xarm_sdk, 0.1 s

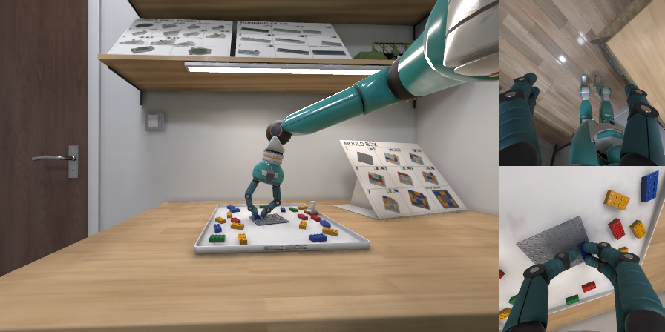R 478 -435 31, 22 11 -97, 69 68 24, 8, tips 0 -15 145, 12 10 143, -12 11 144. L 468 158 220, 0 0 -100, 0 -100 0, 126, tips 0 75 145, 12 -74 147, -12 -74 147. Base. Head -46 0. Camera 156 -63 161, 70 -72 0, -72 -70 0
right.set_servo_cartesian([477.8, -435.0, 30.8, 166.2, 4.4, 133.3])
right.set_gripper_position(57)
right.move_thumb(0.0, -14.9, 145.3)
right.move_index(11.5, 10.1, 143.3)
right.move_middle(-11.5, 11.2, 143.6)
left.set_servo_cartesian([467.6, 157.6, 219.6, 179.9, -0.1, 0.0])
left.set_gripper_position(850)
left.move_thumb(0.0, 75.1, 145.4)
left.move_index(11.5, -74.1, 146.5)
left.move_middle(-11.5, -74.1, 146.5)
base.move(0.0, 0.0, 0.0)
head.move(-45.8, -0.1)

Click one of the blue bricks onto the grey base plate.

right.set_servo_cartesian([474.1, -438.8, 13.7, 167.8, -6.1, 133.2])
right.set_gripper_position(109)
right.move_thumb(0.0, -15.9, 145.9)
right.move_index(11.5, 18.1, 148.3)
right.move_middle(-11.5, 17.2, 147.6)
left.set_servo_cartesian([470.0, 155.7, 219.1, 180.0, 0.0, 0.1])
base.move(0.1, -0.1, 0.0)
head.move(-45.7, -0.1)
